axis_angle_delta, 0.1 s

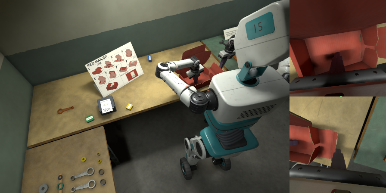R 525 -212 864, -3 10 -99, 22 -97 -11, 0. L 466 21 815, 6 -24 -97, 20 -95 25, 0. Base. Camera -380 553 1895, 60 -6 -80, -20 -98 -7

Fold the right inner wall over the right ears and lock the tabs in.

right position: -0.3 1.6 -1.7; rotation: 0.97 0.22 -0.05 8.9
left position: -0.1 0.0 -1.5; rotation: 0.43 0.86 -0.29 0.5
base: 0.0 0.0 0.0
